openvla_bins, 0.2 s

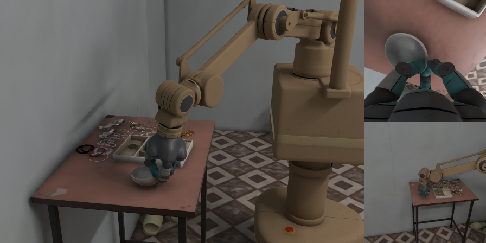R -54 137 1047, -17 88 43, 91 31 -27, 5, tips 0 -14 119, 11 6 118, -11 6 118. Camera 1290, -1 -93 -37

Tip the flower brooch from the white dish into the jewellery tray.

129 127 128 128 128 128 20 128 125 128 130 129 127 126 129 128
